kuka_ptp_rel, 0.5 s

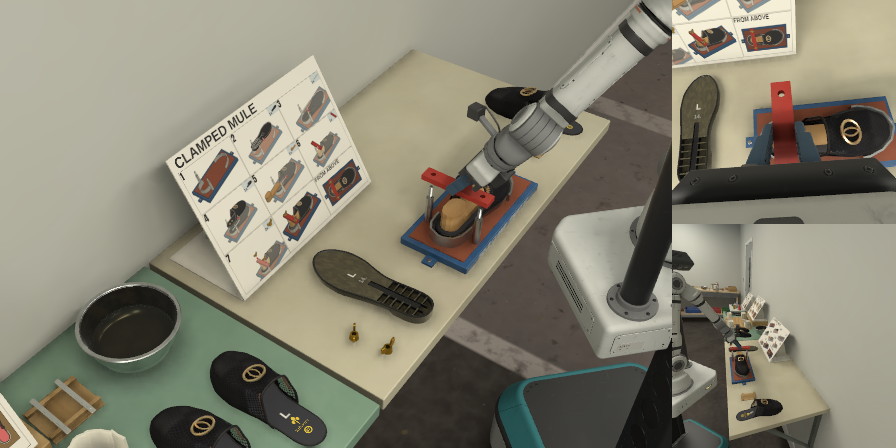R joints -86 4 138 115 -26 100, 177 409 144, 42 39 -82, 68 -74 0, 27. Torso joints 474. Base. Camera -956 851 1156, 72 -13 -68, -18 -98 0

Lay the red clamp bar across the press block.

PTP_REL {A1 -0.42, A2 0.62, A3 0.46, A4 -2.26, A5 0.50, A6 2.34}
GRIP(0.0)
